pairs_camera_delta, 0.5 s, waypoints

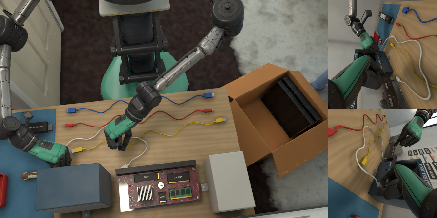R -334 200 940, 9 84 54, 99 -10 -1, 3, tips 14 32 124, 16 56 124, 6 45 63, -10 43 55, -22 42 51. L -142 127 927, 4 85 52, 99 -10 9, 0, tips 13 -39 123, 19 -49 125, 7 -44 69, -10 -41 61, -22 -40 55. Base. Camera 1004, 0 -38 -93

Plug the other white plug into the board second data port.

R: position x=+1 y=+8 z=-2 rotation rx=-0.1 ry=+0.1 rz=+0.0 grip=-3 thumb thumb_x=+3 thumb_y=+31 thumb_z=-13 index index_x=+5 index_y=-27 index_z=-14 middle middle_x=+0 middle_y=+0 middle_z=+0 ring ring_x=+0 ring_y=+0 ring_z=+0 little little_x=+1 little_y=-1 little_z=+1 | L: position x=+0 y=+2 z=+1 rotation rx=+0.1 ry=+0.0 rz=+0.0 thumb thumb_x=+0 thumb_y=-4 thumb_z=-1 index index_x=+0 index_y=-2 index_z=+0 middle middle_x=+0 middle_y=+0 middle_z=+0 little little_x=+0 little_y=+0 little_z=+0 | base forward=+0 left=+0 turn_left=+0.0
